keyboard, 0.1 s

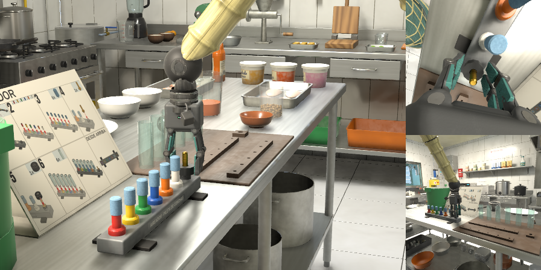R -44 441 1493, 1 100 -1, -99 1 17, 49. Base. Camera 1388, 0 24 97, 100 1 0

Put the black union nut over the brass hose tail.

> r1 z5
